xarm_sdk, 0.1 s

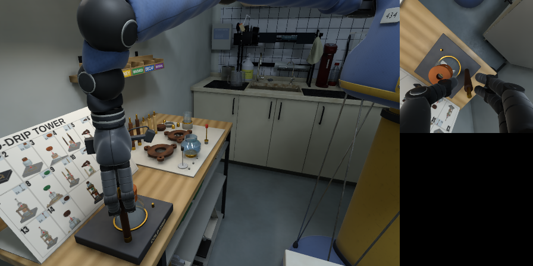R 953 103 160, -1 2 -100, -10 99 2, 36, tips 0 -29 176, 15 28 178, -15 29 178. Base. Camera 873 518 492, -21 -89 -40, -97 23 1
arm.set_servo_cartesian([953.0, 103.0, 159.6, 178.6, -0.2, -174.1])
arm.set_gripper_position(199)
arm.move_thumb(0.0, -29.5, 176.4)
arm.move_index(15.2, 28.4, 178.2)
arm.move_middle(-15.2, 29.0, 177.9)
base.move(0.0, 0.0, 0.0)

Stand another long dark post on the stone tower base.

arm.set_servo_cartesian([952.8, 102.6, 178.0, 178.7, -0.3, -174.1])
arm.set_gripper_position(200)
arm.move_thumb(0.0, -29.6, 176.4)
arm.move_index(15.2, 29.3, 178.2)
arm.move_middle(-15.2, 28.8, 177.9)
